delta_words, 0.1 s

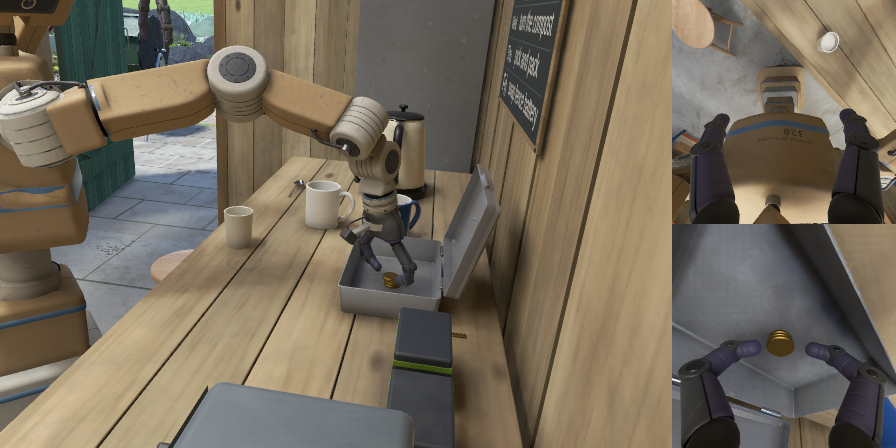R 122 453 918, 20 97 14, -58 0 82, 47, tips 0 -32 130, 0 31 131. L -351 66 1147, 0 100 0, 57 0 -82, 126, tips 0 75 146, 0 -74 147. Camera 1333, 2 36 93, 100 -6 0

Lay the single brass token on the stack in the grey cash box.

R up 12 open 1t500500500i500500500 L right 0
